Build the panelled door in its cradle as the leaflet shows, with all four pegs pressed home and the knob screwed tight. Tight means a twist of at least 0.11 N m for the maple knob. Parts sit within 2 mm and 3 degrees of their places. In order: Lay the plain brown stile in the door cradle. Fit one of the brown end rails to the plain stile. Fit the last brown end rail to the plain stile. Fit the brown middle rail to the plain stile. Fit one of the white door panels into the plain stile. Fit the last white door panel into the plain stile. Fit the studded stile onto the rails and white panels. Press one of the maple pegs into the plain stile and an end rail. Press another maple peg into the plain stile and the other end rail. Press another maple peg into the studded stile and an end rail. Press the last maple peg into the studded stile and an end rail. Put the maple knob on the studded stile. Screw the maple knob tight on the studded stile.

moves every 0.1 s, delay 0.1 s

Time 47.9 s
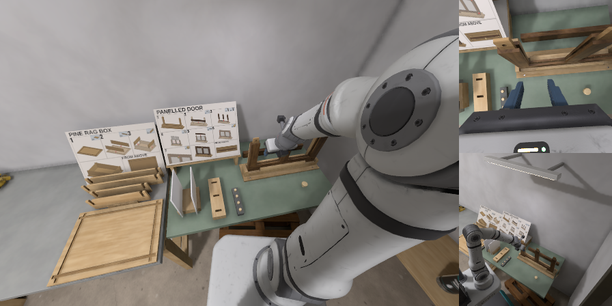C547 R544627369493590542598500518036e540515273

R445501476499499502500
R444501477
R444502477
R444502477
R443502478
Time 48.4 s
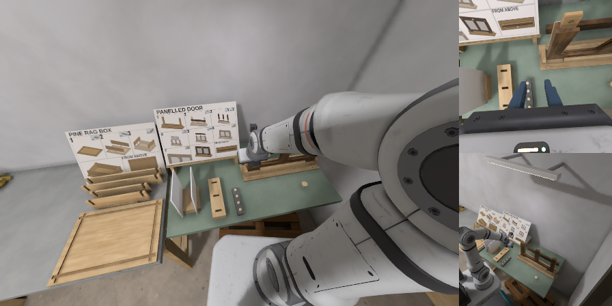C547 R516628357492591542598501518034e540515265

R443502479
R443503479
R443502479499500502500
R442501479
R443501479
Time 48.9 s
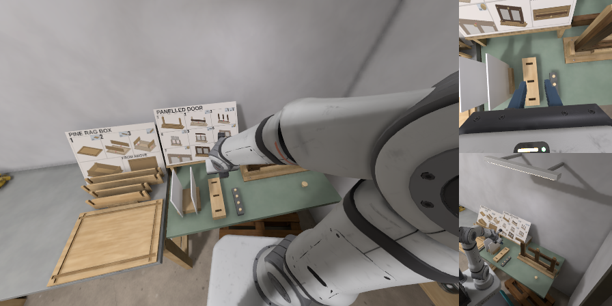C547 R487629347491590542598502517034e537515268

R445501480
R450500482
R459500486
R472500490
R483500494
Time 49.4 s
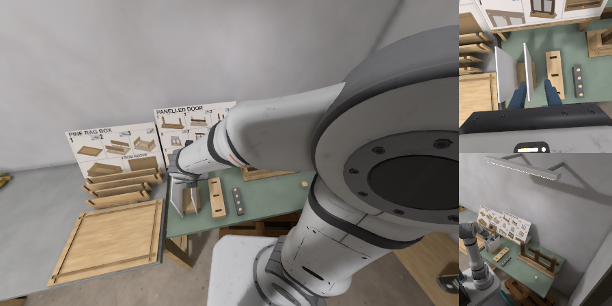C547 R465629339491590542598502517034e528516273

R491499497
R495500499
hold
hold
hold
R498509506
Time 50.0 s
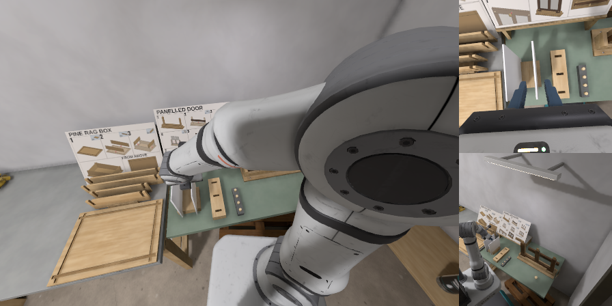C547 R462629338490590542598502517034e527516274

R496520512
R494531517
R494534518
R496533516
R497528512
